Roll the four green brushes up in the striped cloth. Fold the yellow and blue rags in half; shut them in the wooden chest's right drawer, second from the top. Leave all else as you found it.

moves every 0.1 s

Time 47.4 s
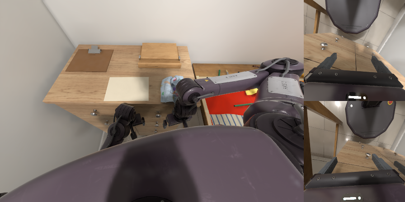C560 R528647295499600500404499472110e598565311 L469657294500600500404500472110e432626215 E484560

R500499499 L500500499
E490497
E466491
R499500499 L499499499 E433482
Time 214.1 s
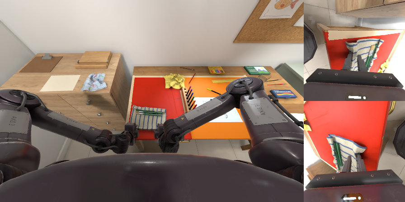C556 R507662307485579560501560420018e578573307 L471662308514579559500440580018e390571292 E500556

R501490497496501500516 L505490497496499499516
R501490501494500500500e512499495 L503491500495500499500
R501490504493500500500 L502491503494501499500e487519471
R501491507493500500500 L501491507494501500500e496521480
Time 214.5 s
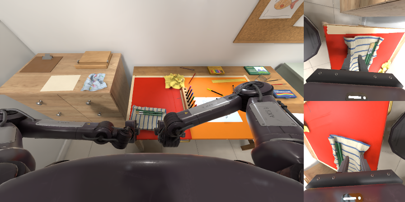C556 R507658309485584552501552415034e584574305 L473658309515584553499447585029e382579279 E500556

R501492510492500501500 L500492512493500500500e503522489
R501492514492499501500 L499493515491500500500e509517500
R500493517491499501500 L499492518490500500500e512509511
R500493520489500501500 L499493521489500500500
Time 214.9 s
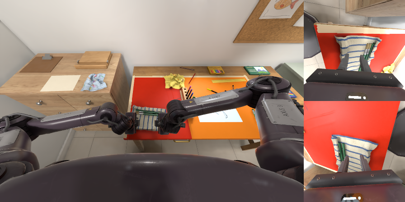C556 R507656316484590540501540408034e588568304 L473655317516590540498459591034e385586278 E500556

R500494521488500501500 L499494523489501500500
R500496521489499501500 L500495523490501500500
R500499521490499500500 L500498522490500499500
R500500521491500500500 L500500522490500499500
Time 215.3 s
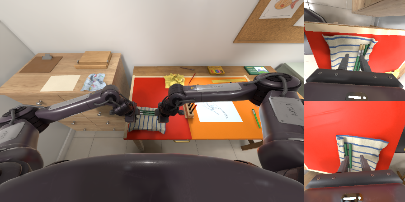C556 R507654326483596524501524403034e589564304 L472654327517595525498475597034e390584284 E500556

R500502521491500500500 L500502523491500500500e514494518
R500504521491500500500 L501503523491500500500e515489521
R500504521491500500500 L500504523491500500500e516487521
R501503521491500500500 L500504523491500500500e518486521
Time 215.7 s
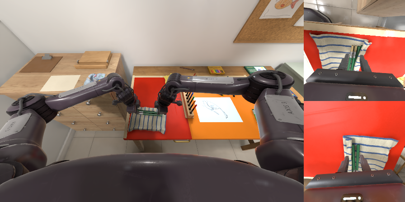C556 R507656335483598510501510401034e586564305 L472656337517598510498490599034e396580292 E500556

R500502519492500500500 L500503520493500500500e517486519
R500502515494501500500 L500501517494500500500e515487516
R500501511496501500500 L500500512495500500500e514492512
R500501508497500500500 L500500509497500500500
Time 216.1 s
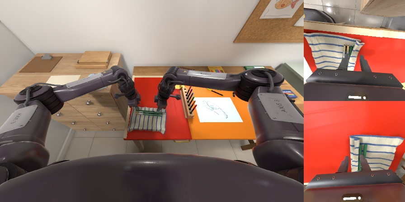C556 R507657342483599501501501400034e580564308 L472657344518598501499499600034e402575299 E500556

R500500504498500500500
hold
L500499499
hold
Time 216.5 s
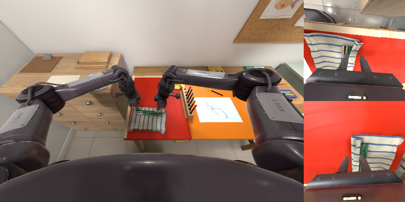C556 R507657343483599499501500400034e579564308 L472657345518598501499499600034e403575300 E500556

hold
R500501502501500500494 L501501502501500501494
R500502505502500499500 L502502505
R500502508504500499500 L503502508503500502500
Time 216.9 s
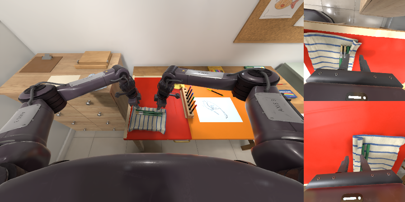C556 R507658345484599501501502400034e578564308 L473658347516599502499498600028e405575300 E500556

R499502511505500499500 L504502510504500502494
R499503511504500499500 L503503510504500502500
R499504508504500498494 L503504508504500501494
R500505505 L502505505503500501500
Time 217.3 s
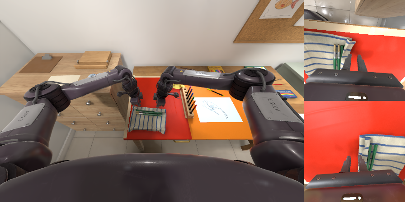C556 R506660349486599508501508400022e576565309 L474660351514599508499492600018e407575302 E500556

R499506502502500500494 L501506501501500501494
R500507500 L501506499
R501506498500500500494 L501506497500500500496
R500504496 L500504495
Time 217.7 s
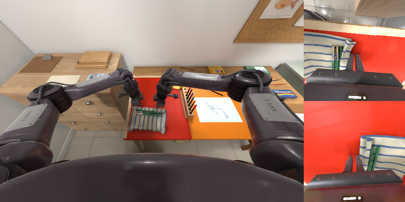C556 R506663349486599508501509400010e575566309 L474663351513599508499492600006e408577302 E500556

R500502493500500500497 L500502494501500500497
R500501491 L500501492
R500500491501500500497 L500500490
R500499491 L500499491
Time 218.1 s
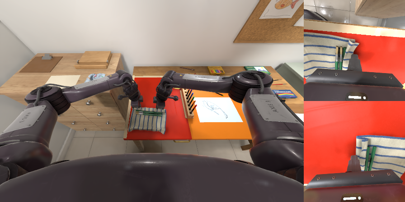C556 R506664346486599509501509400000e577567309 L474664348513599509499491600000e407577301 E500556

R501499491500500500500 L500499491
R501500490 L500499491
R500500490e499498501 L500499491
R500499491 L501499491
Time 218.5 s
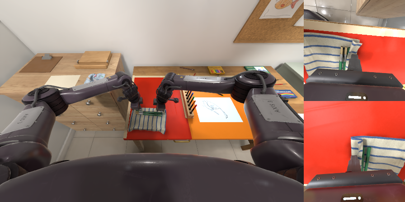C556 R506664342486599509501509400000e578566308 L474663344513599509499491600000e405578299 E500556

R500499491 L500500490
R500499491 L500500490
R500499490 L500499491
R501499491 L500499491
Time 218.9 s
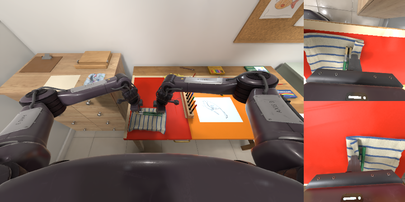C556 R506663338486599509501509400000e580566308 L474663341513599509499491600000e403578298 E500556

R501499491 L500499491
R500500491 L500500490
R500500490 L500500491
R500499490 L501499491
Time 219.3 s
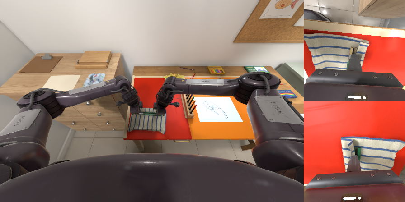C556 R506664335486599509501509400000e581567307 L474664337513599509499491600000e402579297 E500556

R500499491 L500499491
R500500491 L500499491
R501500491 L500499490
R501499490 L500499490
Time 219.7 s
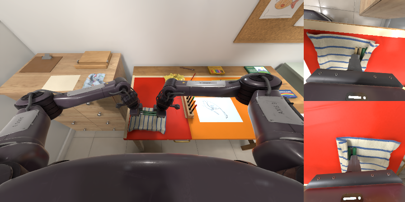C556 R506664331486599509501509400000e582567306 L474663333513599509499491600000e400579296 E500556

R500497490 L500498490
R500495490501500500500 L500495490501500500500e497496500
R500493489502500500500 L501493489502500500500
R500491488502500500500 L500491489502500500500
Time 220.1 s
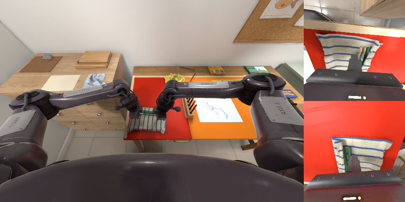C556 R506661326486598511501511401000e584567306 L474661329513599511499489599000e398578295 E500556

R501490489503500500500 L500490489502500500500
R500491491 L501491491502500500500
R500493493502500500500 L501493493502500500500
L500496496
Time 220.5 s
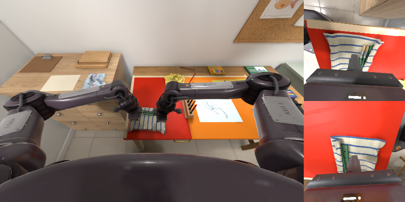C556 R506658323486598514501514401000e585566305 L474658326514598514499486599000e396577294 E500556

hold
hold
hold
hold
R500499502498500500540 L500499503499500500540
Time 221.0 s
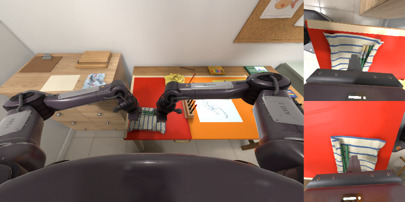C556 R506658323486598514501514401000e585566305 L474658326514598514499486599000e396577294 E500556

R501498507497500499500 L501498508497500501500
R501497512495500499500 L501498514495500501500e512492512
R500497516494500499500 L501498518494500501500e514486515
R500497516494500498500 L500497519494500501500e515484515
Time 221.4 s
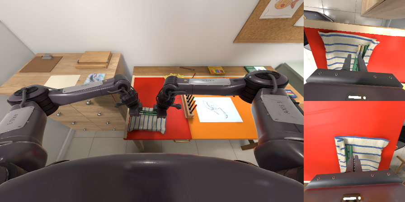C556 R506657329487599507501507400009e583565307 L475657332512599507499493600026e400574298 E500556

R501498516494500498500 L500497518494500502500e517484515
R501500515494500499500 L500499516494500501500e518490513
R500501514494500499500 L500501514494500501500e517492511
R500503513494500500500 L500503513495500501500e518491511
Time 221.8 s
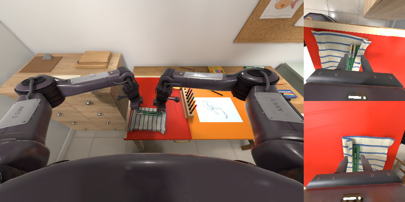C556 R506657336490599497501497400040e577564309 L474657339510599497499503600040e407568304 E500556

R500504511494500500500 L500504512495500500500e517494509
R501506508495500500500 L500506509496500500500e514498506
R500508505497500500500 L500507506497500500500e514499506
R500509502 L500508502e510500504
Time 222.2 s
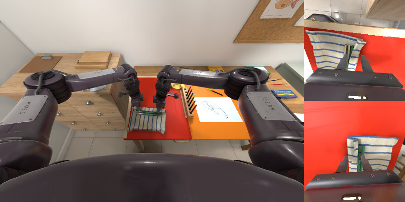C556 R506660340490599489501489401040e572565310 L474660344510599490499510599040e413566307 E500556

R501509500 L500509499e506501502
R500507499 L500508498e504501501
R500505499 L500505499
L500502499
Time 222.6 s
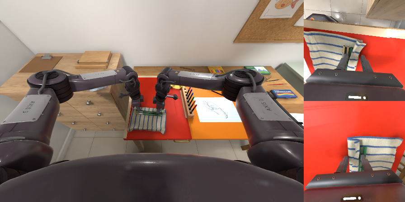C556 R506664340490599489501489401040e571567310 L474664344510599490499510599040e414567307 E500556

R500500499
hold
hold
R500499498500500500496 L500499498500500500496
R500499497 L500499497
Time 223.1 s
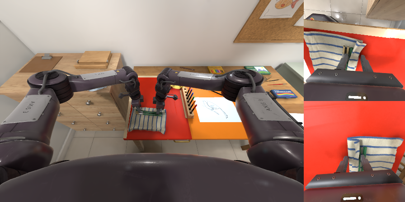C556 R506664340490599489501489401040e571567310 L474664344510599490499510599040e414567307 E500556

R501499496 L500499496
R501499496 L500499496
R500499496500500500496 L500499497
R500499496 L500499497500500500496
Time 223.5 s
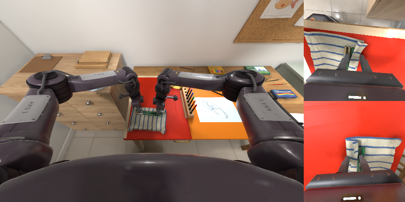C556 R506664339490599489501489401032e571567310 L474664343510599490499510599032e414567307 E500556

R500499497500500500496 L500499496
R500499497 L500499496500500500496
R500499496500500500496 L500499496
R501499496 L500499497500500500496
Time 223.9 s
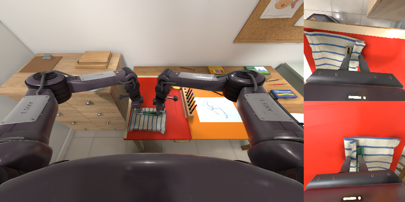C556 R506664338490599489501489401024e572567310 L474664341510599490499510599024e413567307 E500556

R501499497500500500496 L500499498
L500499498500500500496
R500499499500500500496
L500499499500500500496
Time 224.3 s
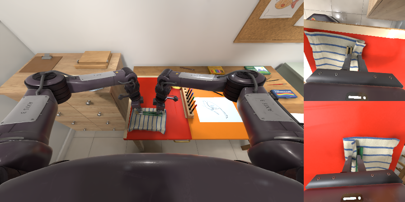C556 R506664337490599489501489401016e572567310 L474664341511599490499510599016e413567307 E500556

R500499500500500500496
L501500499500500500496
R501499499500500500497
L500499499500500500497
